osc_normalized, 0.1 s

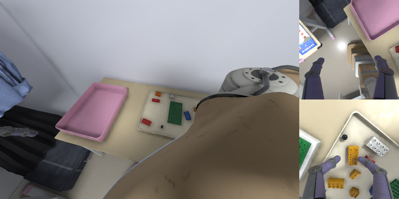R -64 -542 795, 0 0 -100, 45 89 0, 44, tips 0 -30 146, 0 30 147. L 400 194 1090, 0 0 -100, 0 -100 0, 126, tips 0 75 146, 0 -74 147. Base. Head -45 51. Camera 71 -56 1387, 44 -44 -78, -71 -71 0

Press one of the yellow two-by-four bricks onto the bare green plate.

[0.000, 0.000, 0.000, 0.000, 0.000, 0.000, 0.29, 0.000, 0.000, 0.000, 0.000, 0.000, 0.000, 0.000, 0.000, 0.000, 0.000, 0.000, 0.000, -1.00, 0.000, 0.000, 0.000, 0.000, 0.000, 0.000, 0.000, 0.000, 0.000, 0.000, 0.000]
